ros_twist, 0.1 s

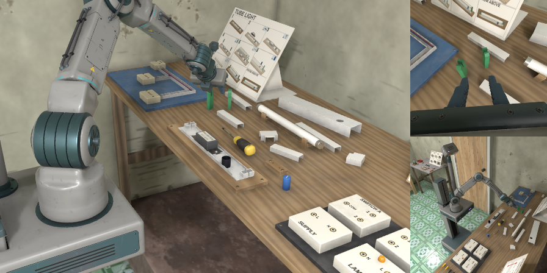R 664 402 954, 56 45 -70, 64 -77 1, 36. Base. Camera -136 -902 1528, 45 78 -44, 87 -50 1

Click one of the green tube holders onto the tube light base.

twist: {linear: {x: 0.030, y: 0.197, z: -0.011}, angular: {x: 0.17, y: -0.16, z: -0.64}}
gripper: {position: 0.036}
cmd_vel: {linear: {x: 0.000, y: 0.000}, angular: {z: 0.00}}
